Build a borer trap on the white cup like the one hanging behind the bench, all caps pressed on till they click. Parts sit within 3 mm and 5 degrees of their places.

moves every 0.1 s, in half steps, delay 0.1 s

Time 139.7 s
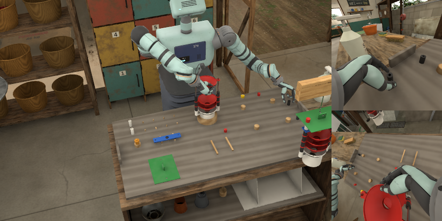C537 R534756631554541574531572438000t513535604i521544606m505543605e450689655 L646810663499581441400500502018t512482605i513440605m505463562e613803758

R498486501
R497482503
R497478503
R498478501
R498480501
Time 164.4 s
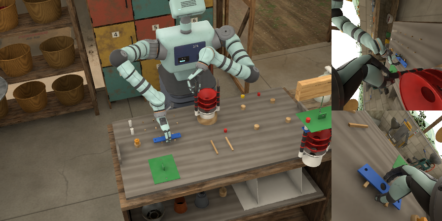C537 R473812604500600501524501403046t513510605i520569605m505569606e420714648 L514766638513581443597501524004t513473604i513449605m506463556e592768674

hold
hold
R501494502
hold
hold
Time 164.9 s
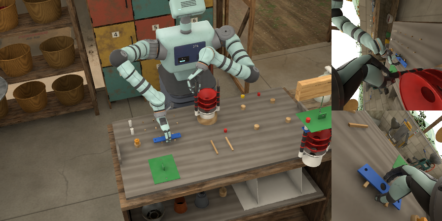C537 R473812604500600501524501403046t513510605i520569605m505569606e420714648 L514766638513581443597501524004t514473604i513449605m506463556e592768674

hold
R503498503t500507500i500494500m500494500 L501498502t500498499i500502499
Rt500512500i500489500m500488500e499508498 Lt499500500i500501500
R503498503t500512500i500488500m500488500 Lt500501500i500499500
Rt500504499i499498499m500498499 L501496504t500502500i500498500
Rt500506498i499498499m500498498e496508499 L501494506t501502500i500497500
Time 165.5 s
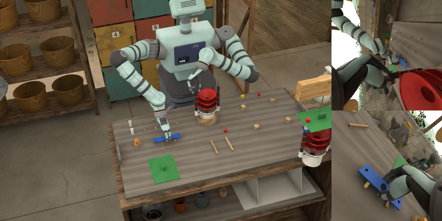C537 R473812604500600501523501403029t513518605i520560606m505560606e420715648 L514766638513581443597501524006t514475605i513449605m506463556e592768674

L500494508t501503500i500497500
Rt500507499i500496500m500495499 L499492514t500505500i500494500m500500502
L499490520t499504500m500499503
L500482533m500499503e499490498
Rm500496499 L505474547503498503500i499498500m500500504e505480495
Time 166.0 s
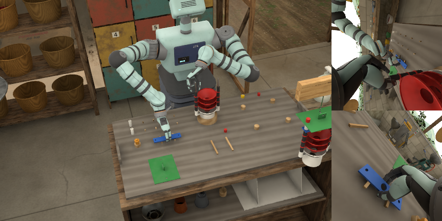C537 R473812604500600501524501403028t513519605i520560605m506560605e419716648 L514765642514581443597501524014t514480605i513442605m506463558e592767673

L535468542510494509500t499501500m500501504
R501496502 L570466532519488513500
R501488502e493504502 L590466526523486516500
R503476503e488498507 L595468524523486516500
R509458506e487492511 L593468523523486516500
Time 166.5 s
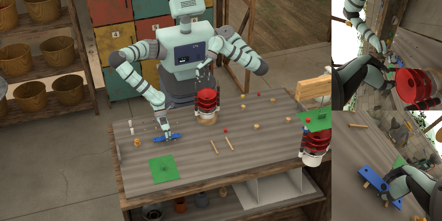C537 R473811604500600501523501403028t512519605i520560606m506560605e418716648 L528757651509589456594507533015t513480604i513441605m506464562e604760677

R513442514e482486516 L591468525523484516500e576490560
R527426523e492472517 L591470525523484516500e570492567
R542414531498498501500 L593472523523486514500e567492572
R549410535 L598476522523486516500e561494579
R551410537 L595482524523486516500e553502579
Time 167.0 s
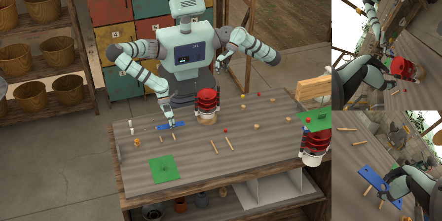C537 R480793609500600499524500403028t512519605i520560606m506560605e416709653 L553750658499597476587512547015t513481604i512441605m506464562e625757694

R551408537 L585490521521486514500e540504572
R547410534 L570494517518488511500
R547412534 L550496512513492507500
R547412534 L533498508509494504500
R547410534 L515498506
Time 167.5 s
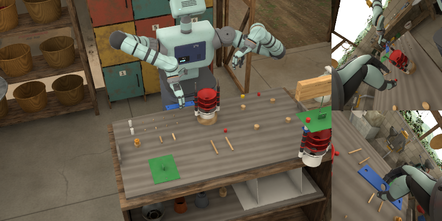C537 R494768619499600499524500403028t512519605i520560606m506560605e422695658 L572748663490599491581514558015t513481604i512441605m506464562e635758713

R549412535500498500500 L503496503
R551412535
R552414538
R561428544
R570448550e564464518
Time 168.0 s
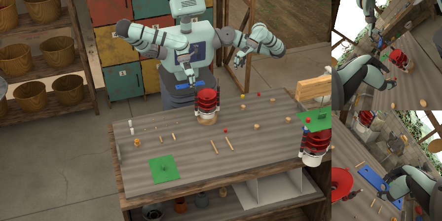C537 R507747627499600499525500403028t512519605i520560606m506560605e430683664 L573748663489599493580513559015t513481604i512441605m506464562e636757715

R579472557t502507499m499497500
R579494557500498500500
R560520542
R533538525
R513536514
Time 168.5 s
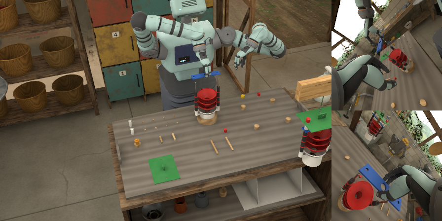C537 R528743642498600499526500403028t514519605i520560606m505560606e450677667 L574748663489599492580513559015t513481604i512441605m506464562e636757714

R502522507
R497510503500500498500t499507499
hold
hold
hold
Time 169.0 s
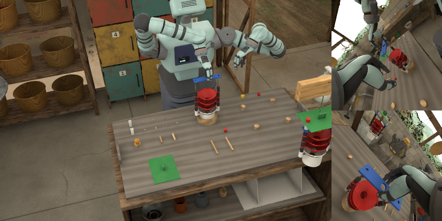C537 R530748643499600500526500403028t513519605i520560606m505560606e453678665 L573748663489599493580513559015t513481604i512441605m506464562e636757715

L498498501
hold
R496496501 L494498501
R494498501 L492498500
R494498501
hold
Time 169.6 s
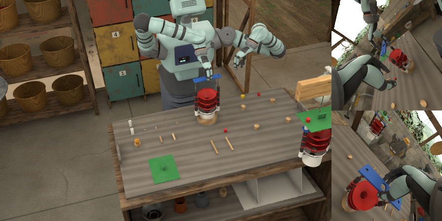C537 R530748642499600500526500403028t513519605i520560606m505560606e453678665 L573749663489599493580513559015t513481604i512441605m506464562e636757714

hold
hold
R496496499498500500500
R497496497
R497500497
R496504499
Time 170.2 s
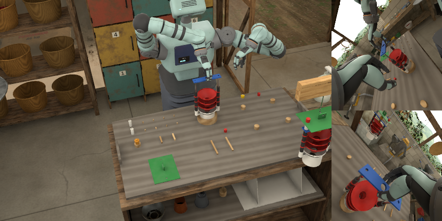C537 R529748642499600499526499403028t513519605i520560606m505560606e453678665 L573749663489599492580513559015t513481604i512441605m506464562e636757714

R498506501
R498506501
R498506501
R497508503
R497506503
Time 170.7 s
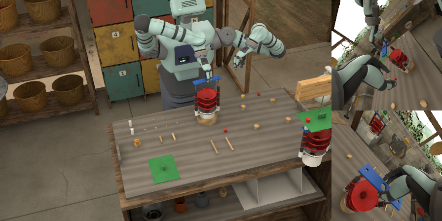C537 R529751641499600499526499403028t513519605i520560606m505560606e453679664 L573749663489599492580513559015t513481604i512441605m506464562e636757714

R498504501
hold
hold
hold
R497510503
R495524503498498500500
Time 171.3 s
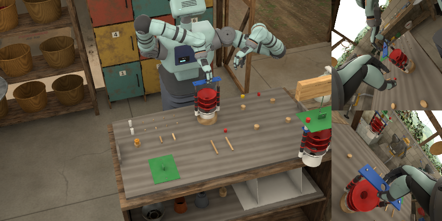C537 R529752641499600499526499403028t513519605i520560606m505560606e454679664 L573749663489599493580513559015t513481604i512441605m506464562e636757714

R498536501
R498544501
R496536501
R498520501
R497508503
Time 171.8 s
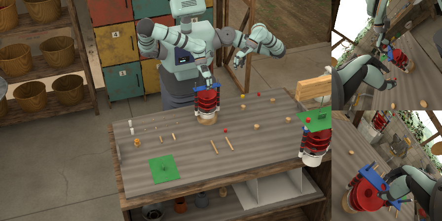C537 R529762641499600498527498404028t513519605i520560606m505560606e457683660 L573749663489599493580513559015t513481604i512441605m506464562e636757714

hold
hold
hold
hold
R498498501t500505499i500497499m500498499 L502514509502504500500t500503500i500497500
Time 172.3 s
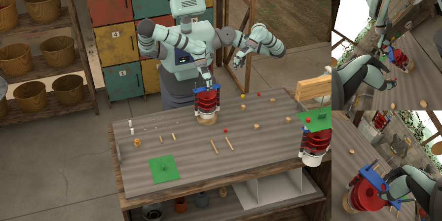C537 R529763642500600498527498404028t513519605i520560606m505560606e458683660 L573749663489599492580513559015t513481604i512441605m506464562e636757714

Rt500501500i500499500m500499500 L506532516504508501500t500504500i500496500
Rt500499500i500501500m500501500 L511552521508512500500t500504500i500496500e498546526
R498494501t500499500i500502500m500502500 L516570527511514499500e494556533
R498492501t500498500i500502500m500502500 L519584531513518499500e493560544
R498490501t500497500i500503500m500503500 L520590536515520499500e490558549
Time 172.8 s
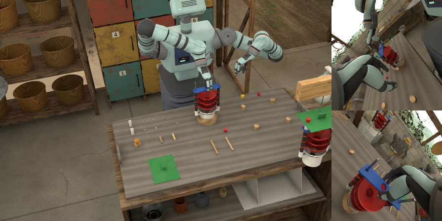C537 R529763642500600498527499404031t512517605i520561606m505561606e458683660 L576763668489599500585510551022t513484604i512436605m506464562e636767720

R498486501t500494500i500506500m500506500 L522594536515520498500e488554549
R498478501i500505500 L520594534515520498500e485548546
R496460501i500503500m500503500 L519596533515522498500e484544541
R494442501t500499500m500500499 L517594531515520498500e483538537
R481434495500506500500 L514584526513518497500e483532529
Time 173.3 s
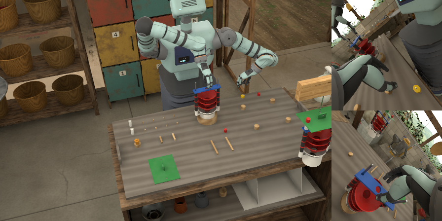C537 R529756642500600498527498404043t512512605i520567606m505567606e455681662 L583790678490598516594504534022t513485604i512436605m506464562e632782734

R463432485500512500500 L511570521511516499500e485526519
R437454470500520500500 L507550514507510498500e489518512
R418482457500526500500 L504530509505506497500e493512504
R409494453500528500500 L501512504502504499500e496504501
R407496452500530500500 L498502501
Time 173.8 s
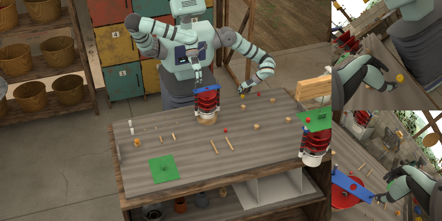C537 R514745634500600499510499401042t512512605i520567606m505566605e442678667 L586806682493597525597501524022t513485604i512436605m506464562e628789740

R408500455500530502500
R410506457500530502500
R421510462500526502500
R434512467500522502500
R452510476498518500500
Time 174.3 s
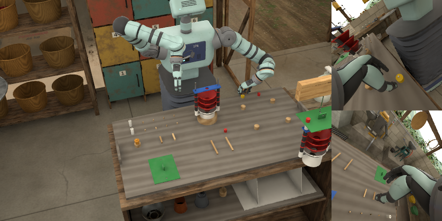C537 R491747622500600499484499401042t512512605i520567606m505566605e427681668 L586806682494597525597500523022t513485604i512436605m506464562e628789740

R469506484498512500500
R483502494
hold
hold
hold
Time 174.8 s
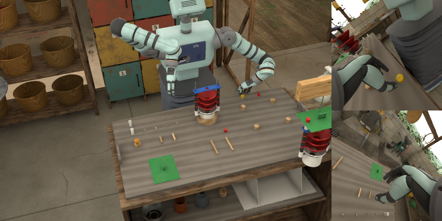C537 R486748618500600499477499403042t512512605i520567606m505566605e424683668 L586806682494597525597500523022t513485604i512436605m506464562e628789740

hold
hold
R500498502 L500496502
hold
hold
L500498502
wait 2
Rt500498500i499503500m500496499
Rt500491501i497510501m499483490
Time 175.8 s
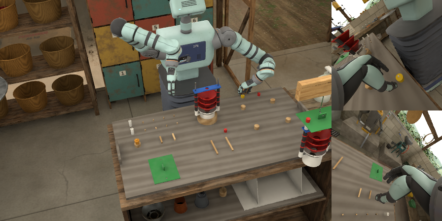C537 R486748619499600499477499403042t512512605i520567606m505566605e424683668 L586806682494597525597500523022t513485604i512436605m506464562e628789740

Rt501483500i496515500m500473474
Rt500481498i495518498m500476466
Rt500486497i495513497m501487472
Rm501496482
Ri498502499
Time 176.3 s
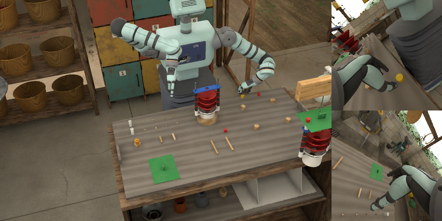C537 R486748619499600499477499403058t512491604i514588604m505537569e424683668 L586806682494597525597500523022t513485604i512436605m506464562e628789740

Rm500500496
hold
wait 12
R486508499498506500500t500509502i500491502e500500502
R470518495499512498500t500515502i500485502
R455530489497516495500t500516501i500484501e472526489
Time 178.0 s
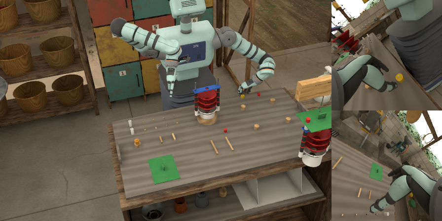C537 R486749618499600499477499403060t512489603i513589604m505536563e424683669 L586806682494597525597500523022t513485604i512436605m506464562e628789740

R442540484496522493500t500512500i500488500e463538485
R433550479496528493500t500510500i500490500
R427556480496530493500t500504500i500496500m500500499
R427554480494530492500t500506500i500494500m500500497e457548491
R427556480494530492500t500503500i500498500m501500500e457550491
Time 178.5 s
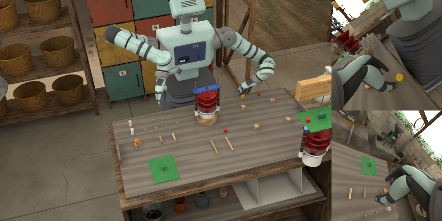C537 R469762613505600495455497411029t512510605i513567606m505536563e414692666 L586806682494597525597500523022t513485604i512436605m506464562e628789740

R427558478494530492500i500496500m501500500
R429558478494530492500i500501500m500500501
R431558481494530492500
R433560481494530492500e475546494
R434564482493530494500e480546491
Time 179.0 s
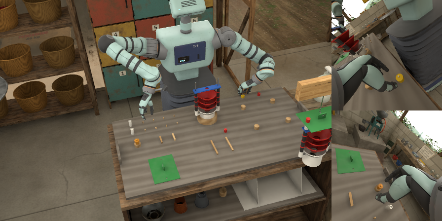C537 R452777607510599488433498426025t512512605i513565606m505536562e404703665 L586806682494597525597500523022t513485604i512436605m506464562e628789740

R438566483493530494500
R448558485494526492500
R458548487495522495500
R469536492497516497500
R480522497497510497500
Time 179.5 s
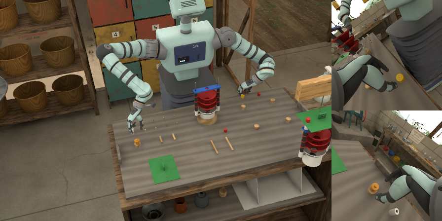C537 R435794601512597480416499446026t512513605i513566606m505536562e401714663 L586806682494597525597500523022t513485604i512436605m506464562e628789740

R490508500
R498500501
R501498502500500500500
hold
hold
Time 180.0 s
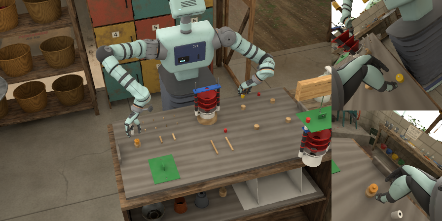C537 R432799600512597477412500452026t512513605i513566606m505536562e401715662 L586806682494597525597500523022t513485604i512436605m506464562e628789740

R502502499
R505510495
R508516492
R507520489
R507520489
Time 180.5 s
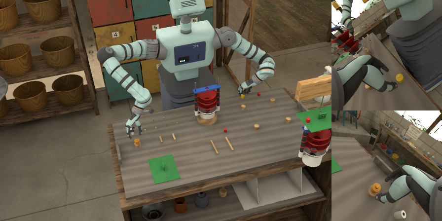C537 R433802599512597477412500452026t512513605i513566606m505536562e403716660 L586806682494597525597500523022t513485604i512436605m506464562e628789740

R506516491
R503510495
R500504498
R500502500
hold
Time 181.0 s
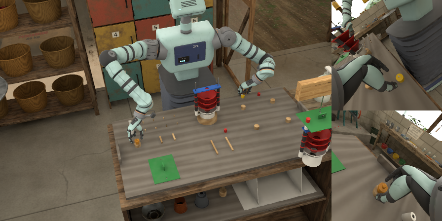C537 R434806596512597477412500452026t512513605i513566606m505536562e405719656 L586806682494597525597500523022t513485604i512436605m506464562e628789740

hold
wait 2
Rt500503500i500497500
R501496504t500508500i500491500
Rt500512500i500488500
Rt500505499i500495499
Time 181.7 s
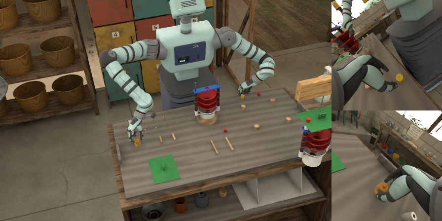C537 R434806596512597477412500452022t512515605i513563606m505536562e405719656 L586806682494597525597500523022t513485604i512436605m506464562e628789740

Rt500501500i500498500
Rt500502499i500496499
Rt501507499i501492499m500500498
Ri501492498m500500497
hold
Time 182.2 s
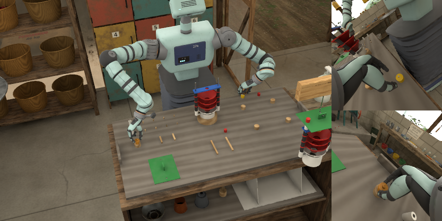C537 R434806596512597477412500452012t513521604i513555605m505536561e405719656 L586806682494597525597500523022t513485604i512436605m506464562e628789740

Rm500500497
Rt500507499
Rm500500497
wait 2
Rt501507498m500501498
hold
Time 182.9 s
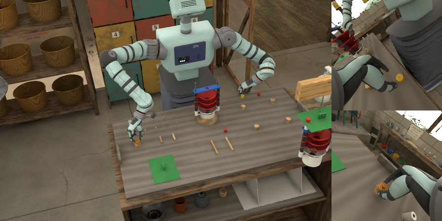C537 R435806596512597477412500452012t512521605i513555605m505537556e405719656 L586806682494597525597500523022t513485604i512436605m506464562e628789740

hold
hold
R500494502
R500488502
R499478504
